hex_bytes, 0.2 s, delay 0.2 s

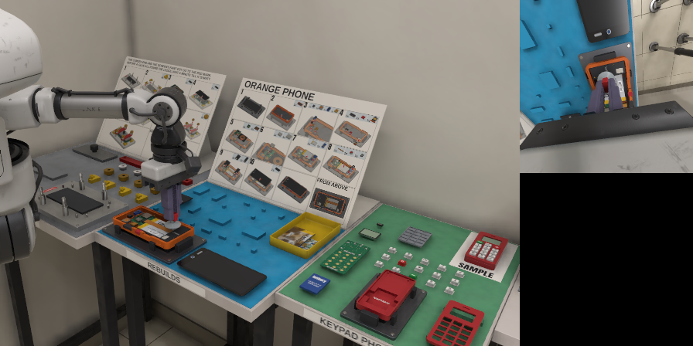R -165 476 907, 1 100 -1, -59 0 -81, 9. Base. Camera 550, 1 39 92, 100 -3 0

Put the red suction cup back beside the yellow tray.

8E75E67F07FA8067F2FF2800800800
